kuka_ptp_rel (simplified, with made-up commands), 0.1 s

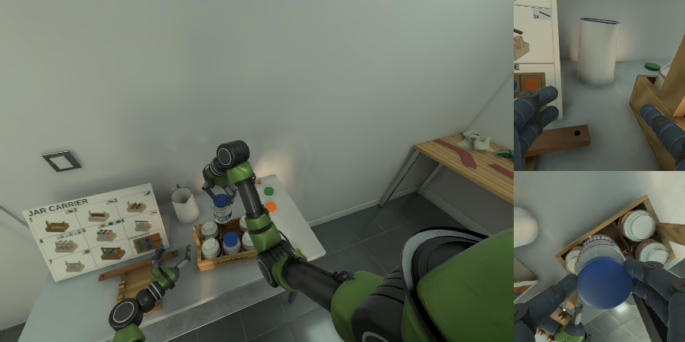R joints -12 34 107 26 -106 153, 604 -60 263, 2 0 -100, -58 -82 -1, 47, tips 0 -29 144, 12 33 146, -12 37 147. L joints 12 -13 104 80 -68 12, 561 155 82, 94 -26 -21, -26 -96 0, 86, tips 0 52 146, 12 -51 147, -12 -51 147. Torso joints 634. Base. Head -20 41. Camera 113 -29 808, 71 -26 -66, -34 -94 0

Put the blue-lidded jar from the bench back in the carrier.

R: PTP_REL {A1 0.07, A2 -1.23, A3 -0.34, A4 -0.13, A5 1.12, A6 -0.65}
R: GRIP(31.7)
L: GRIP(86.0)
